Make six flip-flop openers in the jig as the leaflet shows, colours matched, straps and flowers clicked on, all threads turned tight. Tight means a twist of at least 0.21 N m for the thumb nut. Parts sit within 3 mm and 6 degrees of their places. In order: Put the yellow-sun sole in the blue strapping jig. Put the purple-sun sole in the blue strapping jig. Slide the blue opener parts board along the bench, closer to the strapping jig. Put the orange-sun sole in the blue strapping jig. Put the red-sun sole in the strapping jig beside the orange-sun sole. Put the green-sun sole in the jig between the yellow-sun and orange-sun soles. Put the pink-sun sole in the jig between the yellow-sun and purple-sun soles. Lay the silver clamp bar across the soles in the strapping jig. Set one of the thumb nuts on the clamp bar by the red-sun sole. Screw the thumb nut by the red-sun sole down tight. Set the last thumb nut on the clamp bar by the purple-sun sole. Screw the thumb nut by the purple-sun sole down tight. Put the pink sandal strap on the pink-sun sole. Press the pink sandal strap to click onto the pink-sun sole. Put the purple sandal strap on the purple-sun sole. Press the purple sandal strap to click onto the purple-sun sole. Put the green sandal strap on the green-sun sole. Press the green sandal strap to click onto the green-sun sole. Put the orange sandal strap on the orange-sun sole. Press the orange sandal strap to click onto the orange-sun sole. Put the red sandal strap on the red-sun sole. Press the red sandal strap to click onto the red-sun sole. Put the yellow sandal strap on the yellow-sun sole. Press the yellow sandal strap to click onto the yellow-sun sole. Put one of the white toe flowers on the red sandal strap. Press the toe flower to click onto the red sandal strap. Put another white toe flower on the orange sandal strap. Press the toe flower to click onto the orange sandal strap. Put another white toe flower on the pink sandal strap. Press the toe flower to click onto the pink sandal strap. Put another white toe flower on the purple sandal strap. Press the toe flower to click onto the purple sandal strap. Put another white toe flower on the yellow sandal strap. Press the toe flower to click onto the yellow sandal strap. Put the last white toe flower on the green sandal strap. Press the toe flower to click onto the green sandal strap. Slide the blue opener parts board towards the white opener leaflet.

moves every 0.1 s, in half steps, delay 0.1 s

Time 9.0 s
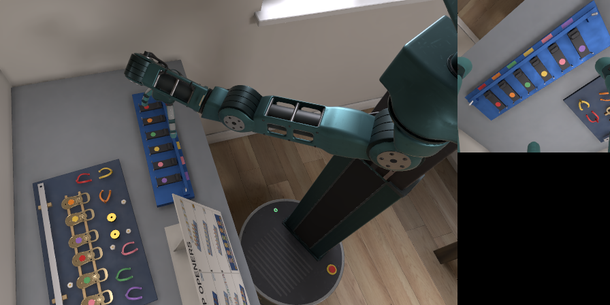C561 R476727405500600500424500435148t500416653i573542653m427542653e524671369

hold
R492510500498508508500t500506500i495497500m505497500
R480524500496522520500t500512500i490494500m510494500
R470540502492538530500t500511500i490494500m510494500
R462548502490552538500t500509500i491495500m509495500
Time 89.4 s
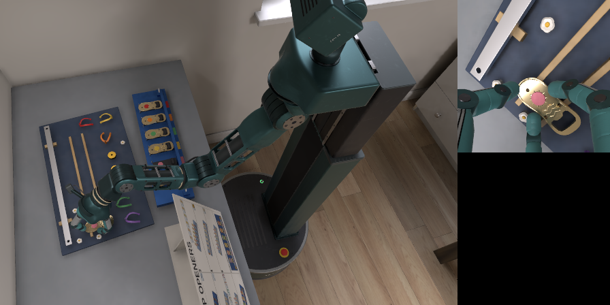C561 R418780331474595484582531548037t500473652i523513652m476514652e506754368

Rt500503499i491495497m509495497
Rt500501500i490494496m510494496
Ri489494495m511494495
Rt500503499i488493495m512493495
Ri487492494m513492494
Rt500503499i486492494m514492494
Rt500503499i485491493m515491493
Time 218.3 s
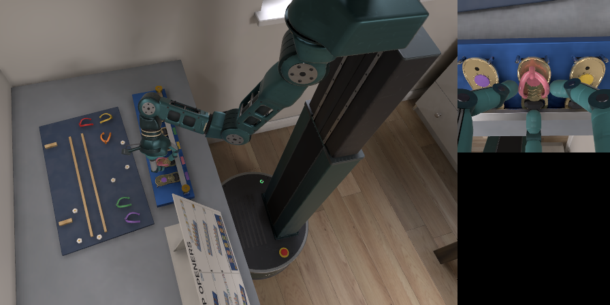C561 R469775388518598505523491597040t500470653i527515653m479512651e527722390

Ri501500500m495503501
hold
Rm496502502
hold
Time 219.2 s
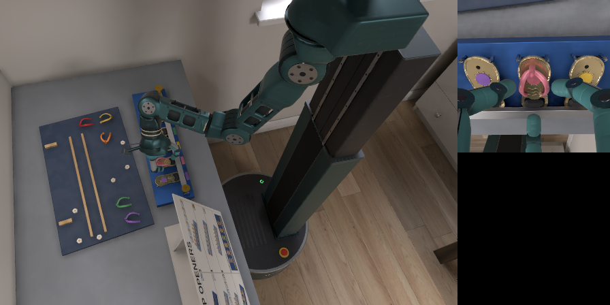C561 R469773388518598505523491597047t500468653i528516653m473516653e527722390

R488492498500498500500t500513500i489494500m511493500
R484496496t500513500i489494500m512493500
R484498494500498500500t500513499i489493499m512493499
Rt500504498i495497498m505497498
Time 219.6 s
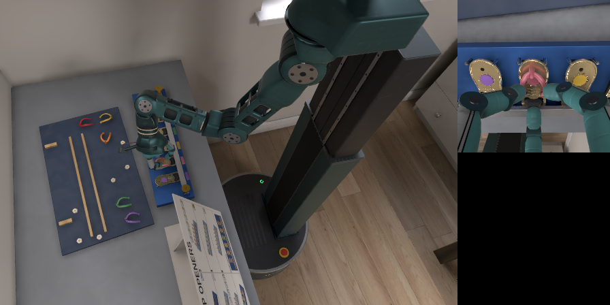C561 R466772387518598505523491597020t500482653i517510653m484509653e525721390

Rt500512494i485491492m515492491
R500500500t500502500i497498500m502499500
Rt500501502m500500502
Rt500500503i501500503m499501503
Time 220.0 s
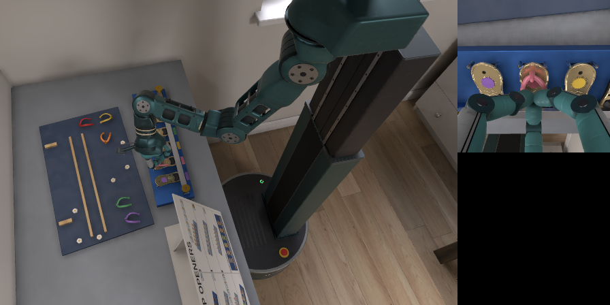C561 R466771387518598505522491597002t500490651i508505651m492504650e524720390

Rt500503501i498499501m502499501
Rt500505500i496498500m504498500
Rt500505500i496498500m504498500
Rt500504498i496498498m504498498
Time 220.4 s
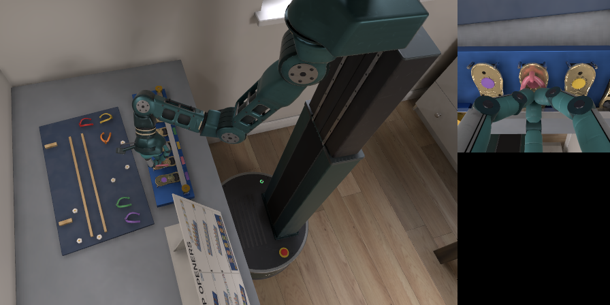C561 R465771387518598505522491597001t500492653i508505653m492504653e523720390

R500506500t500505497i494497497m506497497
R500514500t500506497m506496497
R500518500i494497497
R500520500
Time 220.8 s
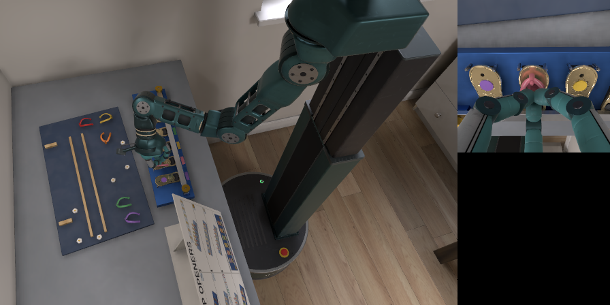C561 R465773387518598505522491597000t500493653i507504653m493504653e524720390

R502522500t500509496i490494495m511494494
R502526500t500518490i480488486m522487484
R502528498t500526482i471483475m532482472
hold
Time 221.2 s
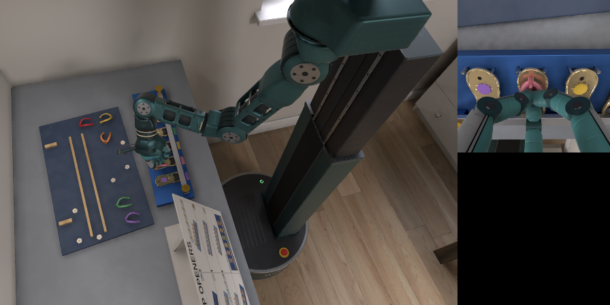C561 R465774387517598505522491597000t500494653i505503651m494504653e523720390

hold
hold
R504510498t500525483i472484477
R502494496t500515489i481489485m521488482
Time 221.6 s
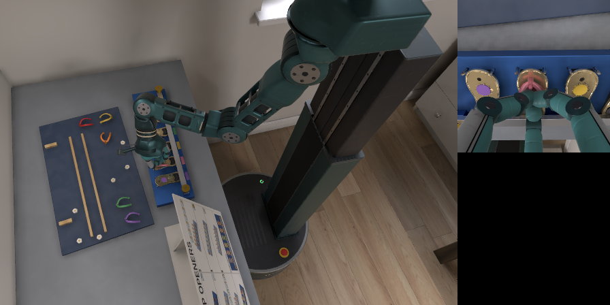C561 R465775387517598505522491597000t500494652i505503650m494503652e523720390

R498474484t500493498i502501497m499500495
R490456468t500478501i520511501m481511500
R483452442500504500500t500481500i522513502m479512501
R473460418500506500500t500482501
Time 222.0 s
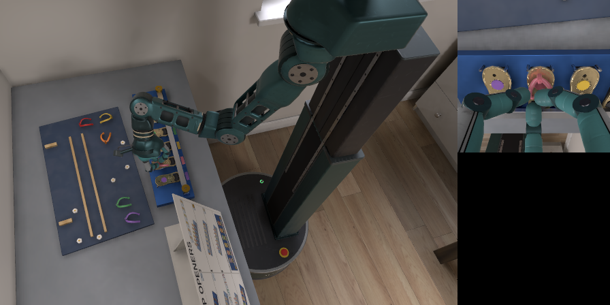C561 R464769382518598505522491597017t500481652i514508650m486508651e523720389

R467474402500508500500
R465488398500510500500
R465498398498510500500
R465504398498510500500
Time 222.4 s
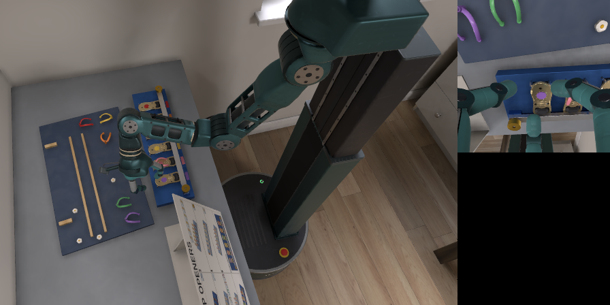C561 R457764362519598505529490595046t500469652i527516652m473516652e517718382

R467514404498508502500
R471526410500508502500
R477536432500506502500
R485538456498504502500
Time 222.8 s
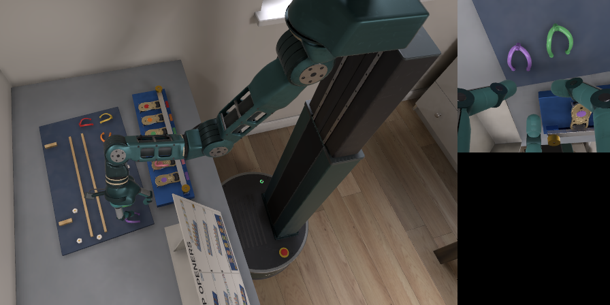C561 R451768342519598504534490593046t500469652i528516652m473516652e510713374

R492526482
R498510496
hold
hold
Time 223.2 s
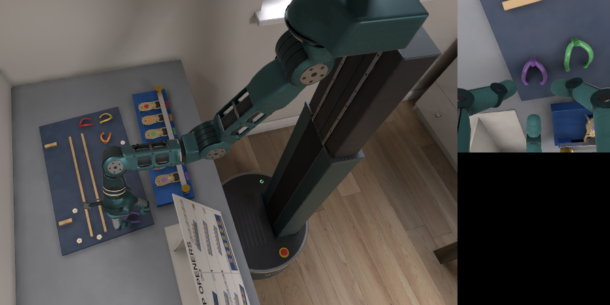C561 R449772338519598503535491593046t500469652i528516652m473516652e508711371

R504520500
R506538502
R508542502
R504532502
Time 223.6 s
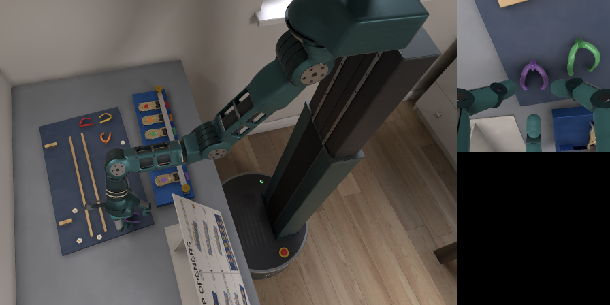C561 R450777339519598503535491593047t500469652i528516652m473516652e509712371

R502520500
hold
R500500500
Rt500502500i498499500m502499500
Rt500504500i496498500m504498500
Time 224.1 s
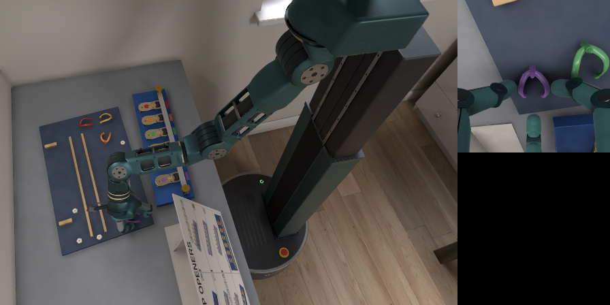C561 R451781339518598502535491593046t500469652i528516652m473516652e509712371

Rt500504500
Rt500504500i496498500m504498500
Rt500499500i501500500m504498500
Rt500502499i497498499m503498499
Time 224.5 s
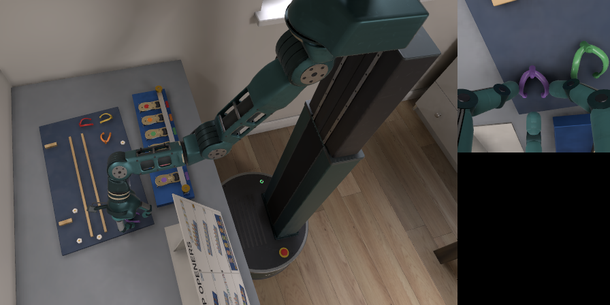C561 R451780339518598502535491593039t500472653i525514653m477513652e509712371

Rt500503499i495497499
Rt500504499m502499499
hold
Ri496498498
hold
R502498502
R508480512
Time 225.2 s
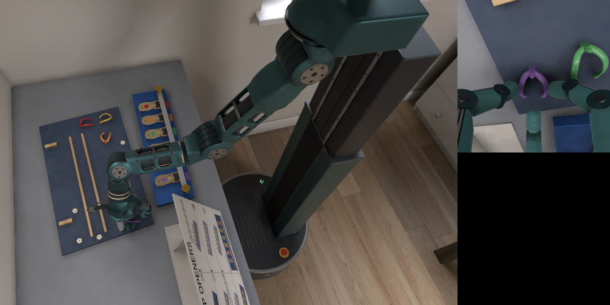C561 R451780339518598502535491593036t500472652i524514652m480511651e509712371

R518462526502498500500
R533456548502496500500
R547464569500492500500
R557476581500490498500
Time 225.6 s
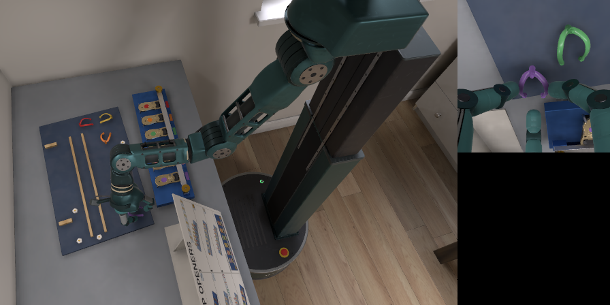C561 R454774344518598503534491594035t500472652i524514652m480511651e514715374

R559486585500490498500
R557494585502490498500
R555498581502488500500
R547504569502490500500
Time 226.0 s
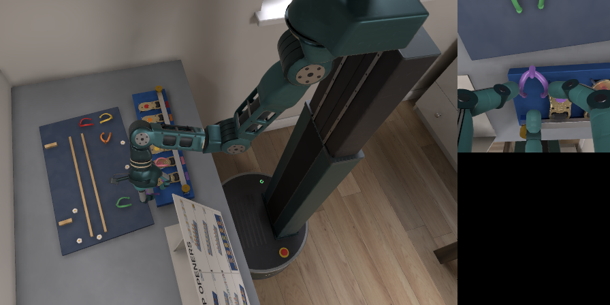C561 R466770361518598504527491596035t500472652i524514652m480511651e526721382

R537508552500494498500
R520508528
R506504510
hold
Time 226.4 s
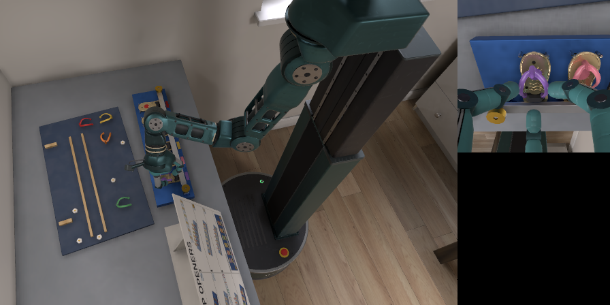C561 R474771372517598505523491597035t500472652i524514652m480511651e533724385

R500500500502500500500
hold
hold
R500508500500498500500
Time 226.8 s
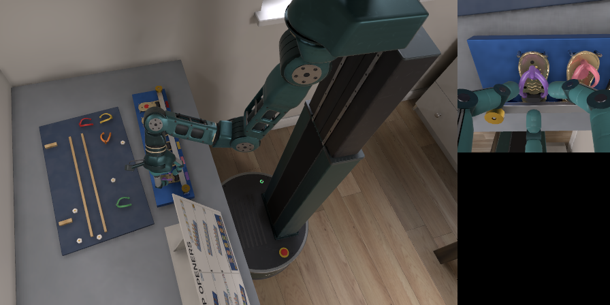C561 R474772373517598506523490597035t500472652i524514652m480511651e533724385

R500514502498498500500
R500518500
R500516500i498498499
Rt500501500i499499500
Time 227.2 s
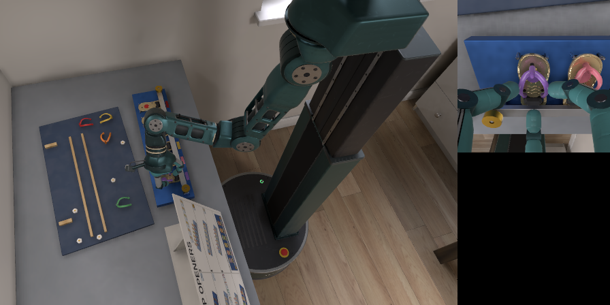C561 R474774373517598505522491597035t500472652i524514652m480511651e533724385

Rt500499500i501500500
Rt500498500m499501500
R500502500t500498500i502501500m498501500
Rt500497500i502501500m497502500
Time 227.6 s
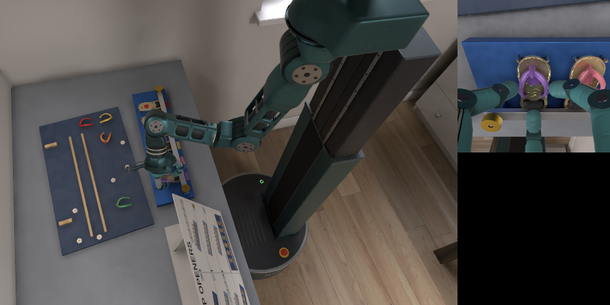C561 R474775373517598505522491597038t500470652i525515652m480512651e533724385

Ri502501500
Rt500499500m496502500
Rm496503501
Rm496502501
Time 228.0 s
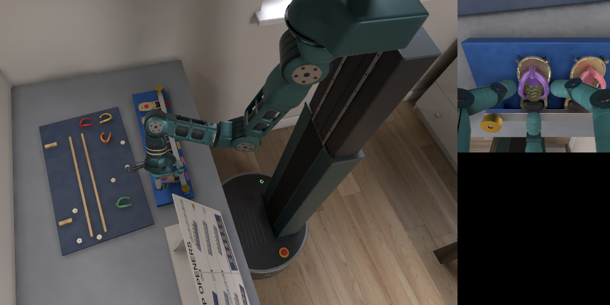C561 R474775373517598505522491597044t500468652i527516652m476514651e533724385

hold
Rm498501500
Rm499501500
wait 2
R500488500
R498478500t500503500i498499500m502499500
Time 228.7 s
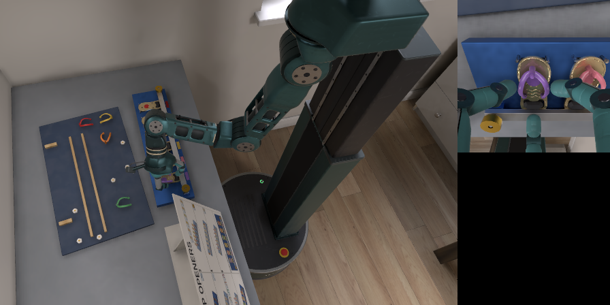C561 R474775373517598505522491597046t500468652i527516652m473516652e533724385

R492480498t500508500i493496500m507496500
R486492496t500512500i490494500m510494500
R484498496500498498500t500512500i490494500m510494500
R482498496t500512500i490494500m510494500
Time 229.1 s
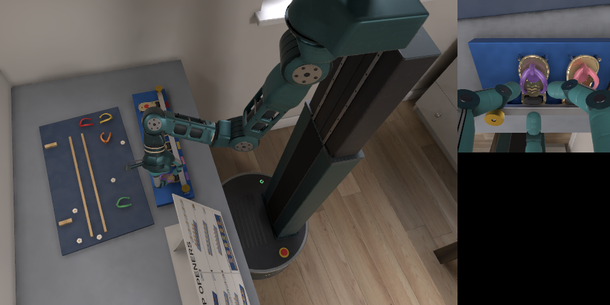C561 R473772372517598505522491597033t500476653i522513652m478513652e532723385

R488498496t500503500i495497500m505497500
Rt500507497i491495496m509495496
Rt500503500i498499500m502499500
Rt500504501i497498501m503498501
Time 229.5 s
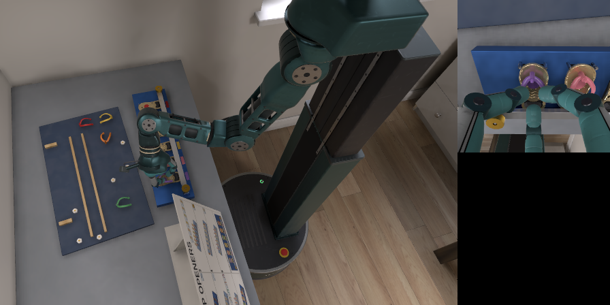C561 R470772372518598505521491597012t500485652i512507652m487507652e529722385

hold
Rt500505500i496498500m503498500
Rt500506500i495497500m505497500
Rt500506500i495497500
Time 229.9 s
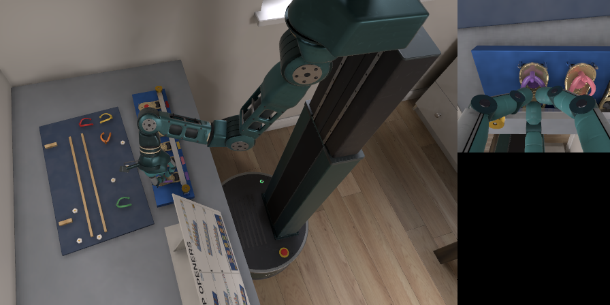C561 R470772372518598505521491597005t500490653i509505653m490506653e529722385

R500508500i496497500m505497500
R502516500t500506497i493496496m506496496
R502520500t500505497i494496497m506497497
R500520500
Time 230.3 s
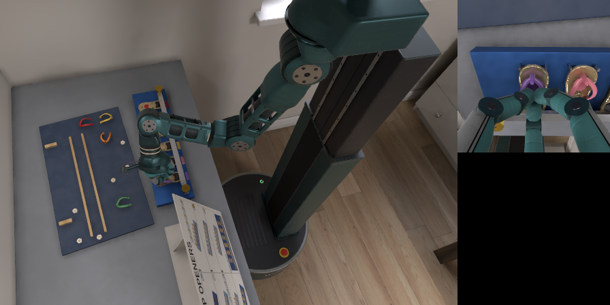C561 R470773372518598505521491597000t500493654i507504654m493504654e529722385

R500524500t500514492i483490489m518490489
R500528500t500523486i473484479m528484478
R502528500t500527482i469482473m532481472
hold
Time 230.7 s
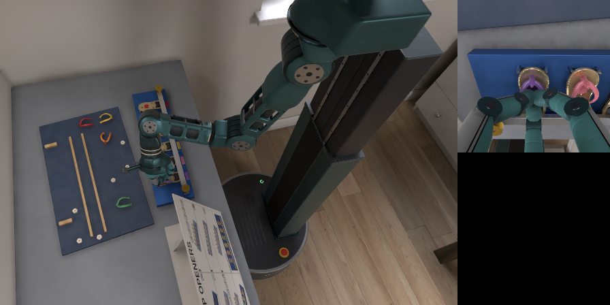C561 R470774372517598505521491597000t500494653i505503652m494504653e529722385

hold
R502524500
R502510498t500521486i475486480m526485478
R500494498t500501495i494497493m507496491
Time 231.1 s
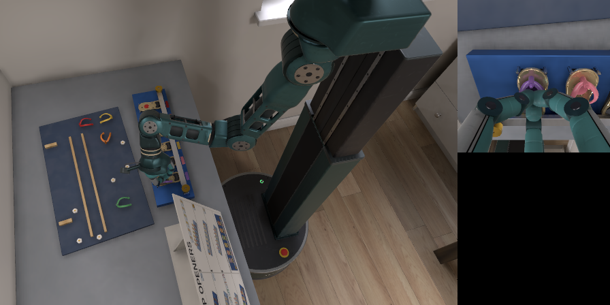C561 R470774372517598505521491597000t500494653i505503652m494503653e529722385

R488480490t500482499i516509500m485508499
R472466482t500476501i522513501m479512500
R452466467500496500500t500480502
R437476457500494500500t500489501
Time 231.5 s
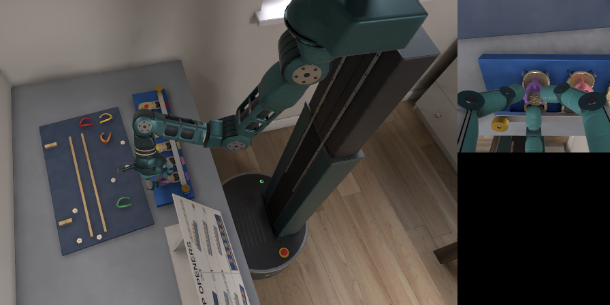C561 R466770369518598505521491597030t500475652i520511652m480511651e526722384

R425488449500494500500
R421498447500494500500
R423506449500492500500
R429512453500492500500
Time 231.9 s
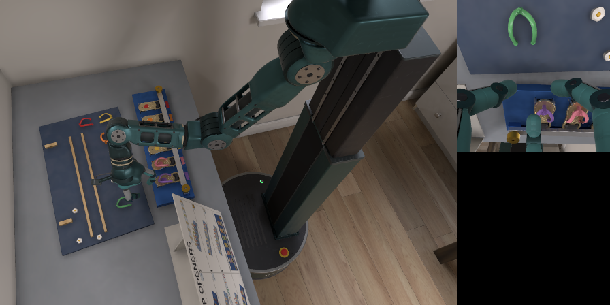C561 R451768359518598507516490598046t500469653i527516653m473516652e511714380

R446518463
R464524476498498502500
R482518488
hold
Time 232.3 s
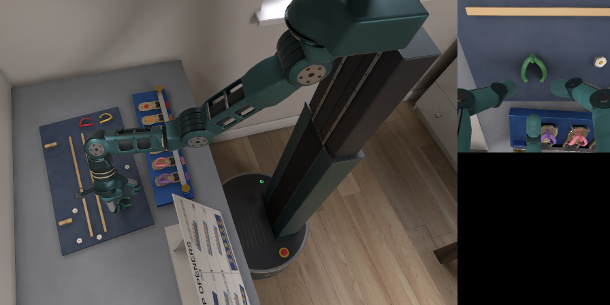C561 R440772352519598507512490599046t500469653i528516653m473516652e497703375

R500502502500500502500
R502500502
hold
hold
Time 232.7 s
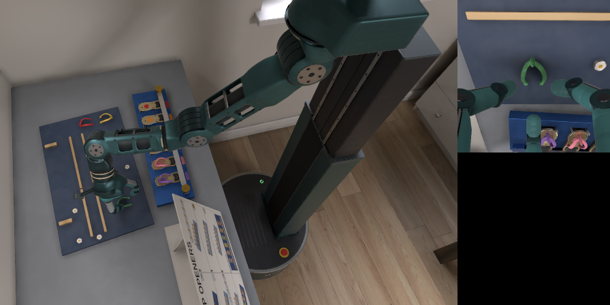C561 R440772352518598507513491599046t500469653i528516653m473516652e496702375

R504520502
R508538502
R508542502
R504534502
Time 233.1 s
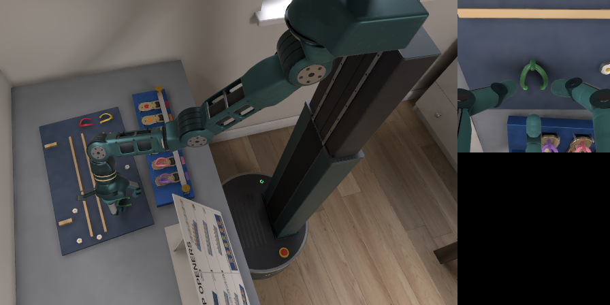C561 R441777352518598507513490599046t500469653i528516653m473516652e496703375

R502520502
hold
hold
hold
R498498500
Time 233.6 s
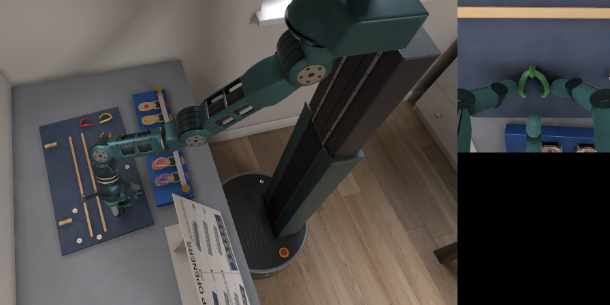C561 R442781352518598507513490599046t500469653i528516653m473516652e496702375

R498498498t500504500i497498500m502499501
Rt500506500i495497500m504498501
Rt500506500m504498500
Rt500501500i499500500m505497500
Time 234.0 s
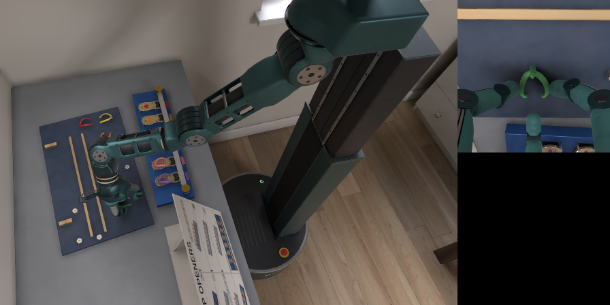C561 R441780352518598507513491599041t500472653i525515653m475514653e495701375

Rt500503498i495497498m504498498
Rt500504498i494497497m504498498
Rt500506498i493496497m503498498
Rt500505499i494497498
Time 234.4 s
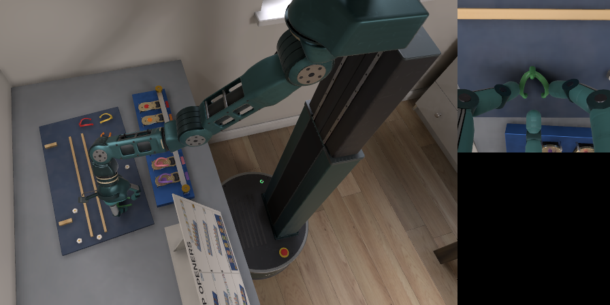C561 R441780352518598507513491599036t500473652i524514652m480512651e495701375

hold
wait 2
R500496500
R500482500e500482500
R500466500e498462500
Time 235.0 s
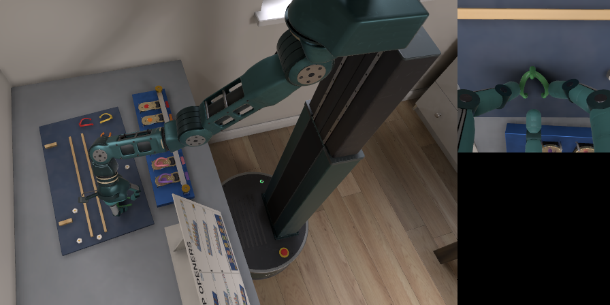C561 R441780352518598507513491599034t500473653i524514652m481511651e495702375

R498454500e498452500
R502456500e500458500
R500462500e500460500
R500480500e498474500
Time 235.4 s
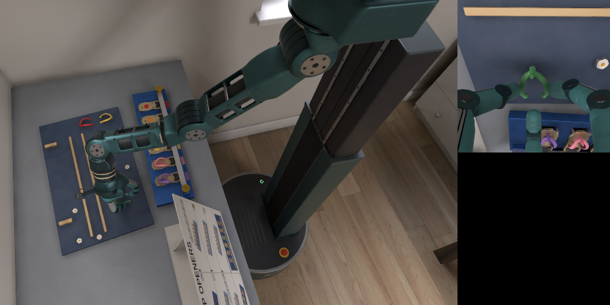C561 R441772352518598507513491599034t500473653i524514652m481511651e495693375

Re498490500
hold
hold
hold
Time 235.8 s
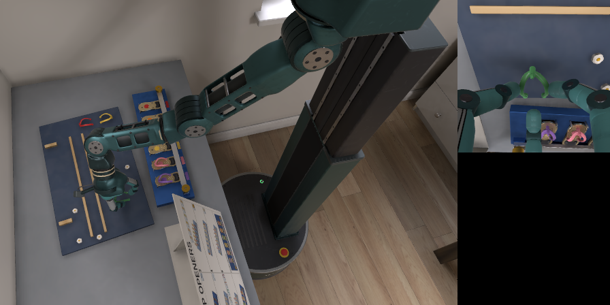C561 R441769352518598507513491599034t500473653i524514652m481511651e495690375

R508488526
R515480554500502500500
R523480582500504500500
R529486596500504500500
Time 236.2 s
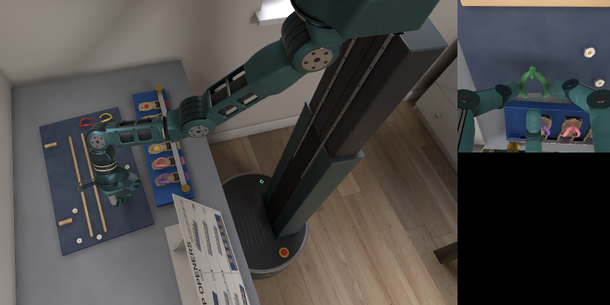C561 R442767357517598507513491599034t500473653i524514652m481511651e499694378

R531492604500504500500
R529496604502506498500
R527500604502506498500
R529502604
